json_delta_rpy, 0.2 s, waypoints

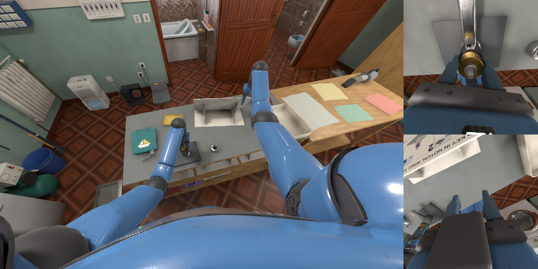R 692 -405 299, 0 0 -100, -31 -95 0, 49. L 546 36 127, 0 0 -100, -15 -99 0, 48. Base. Camera 100 -12 899, 55 -9 -83, -16 -99 0

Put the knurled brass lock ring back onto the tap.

{"right": {"position": {"x": 0.5, "y": 0.0, "z": -0.4}}, "left": {"position": {"x": 0.2, "y": 0.2, "z": -1.2}, "rotation": {"roll": 0.0, "pitch": 0.0, "yaw": 0.1}, "grip": 0.62}, "base": {"forward": 0.1, "left": 0.0, "turn_left": 0.0}}
